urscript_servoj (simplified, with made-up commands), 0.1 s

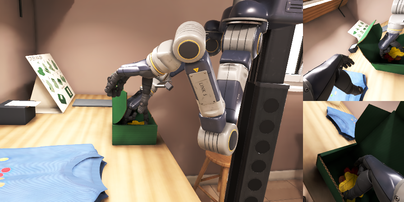R joints 8 53 -85 97 26 -73 49, 408 116 39, 0 0 -100, 79 61 0, 62, tips 15 -8 123, 15 95 125, 6 44 74, -10 40 65, -21 39 59. L joints 60 30 -11 113 66 -109 -38, 407 334 192, 26 -17 -95, -80 51 -31, 78, tips 15 0 125, 21 -93 126, 4 -93 126, -12 -94 121, -27 -93 108. Torso joints 554. Base. Camera 331 908 331, 2 -97 -23, -100 -4 7
right: servoj([0.1356, 0.9252, -1.4806, 1.6893, 0.4560, -1.2722, 0.8553])
right: rq_move(91)
right: set_thumb([0.015, -0.008, 0.123])
right: set_index([0.015, 0.095, 0.125])
right: set_middle([0.006, 0.044, 0.074])
right: set_ring([-0.010, 0.040, 0.065])
right: set_little([-0.021, 0.039, 0.059])
left: servoj([1.0409, 0.5226, -0.1905, 1.9802, 1.1549, -1.9053, -0.6710])
left: rq_move(49)
left: set_thumb([0.015, 0.000, 0.125])
left: set_index([0.021, -0.093, 0.126])
left: set_middle([0.004, -0.093, 0.126])
left: set_ring([-0.012, -0.094, 0.121])
left: set_little([-0.027, -0.093, 0.108])
set_torso([0.554])
set_base([0.000, 0.000, 0.0000])

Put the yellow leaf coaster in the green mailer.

right: servoj([0.1273, 0.9533, -1.4457, 1.7229, 0.4882, -1.3226, 0.8516])
right: rq_move(94)
right: set_thumb([0.015, -0.006, 0.124])
right: set_ring([-0.010, 0.040, 0.066])
left: rq_move(50)
left: set_index([0.021, -0.092, 0.126])
left: set_middle([0.004, -0.092, 0.126])
left: set_little([-0.028, -0.095, 0.107])
set_base([0.000, 0.000, -0.0002])
